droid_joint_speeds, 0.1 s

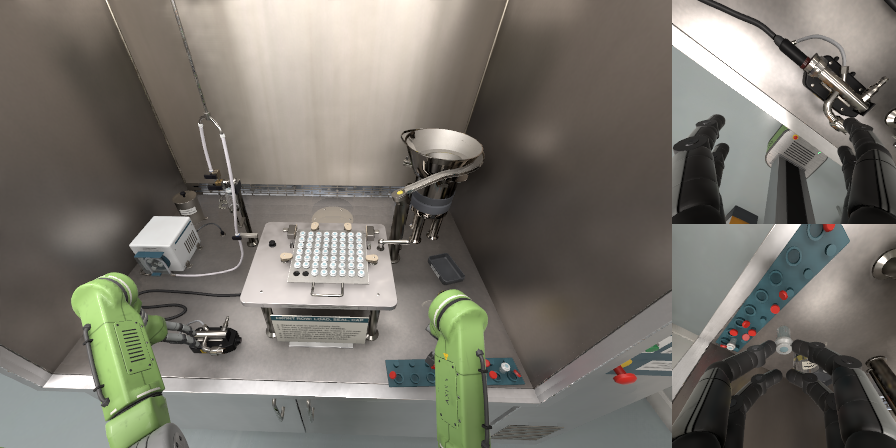R joints 3 -17 28 116 111 137 72, 440 -289 170, 30 -30 -90, 71 71 0, 15, tips 18 -15 147, 18 16 147, -18 10 145, -18 -10 145. L joints 36 -19 72 56 126 140 -145, 407 434 143, 0 0 -100, 57 -82 0, 126, tips 18 74 147, 18 -74 147, -18 -74 147, -18 74 147. Torso joints 755. Base. Head 0 41. Camera 117 1 830, 75 0 -66, 0 -100 0

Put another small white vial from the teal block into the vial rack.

[-0.58, -0.01, 0.83, -0.51, -1.07, 1.01, -0.48, 1.00, 0.000, 0.000, 0.000, 0.000, 0.000, 0.000, 0.000, 0.000, 0.000, 0.000, 0.000, 0.000, 0.00, 0.00, 0.00, 0.00, 0.00, 0.00, 0.00, 0.00, 0.000, 0.000, 0.000, 0.000, 0.000, 0.000, 0.000, 0.000, 0.000, 0.000, 0.000, 0.000, 0.000, 0.000, 0.000, 0.00, 0.00, 0.00]
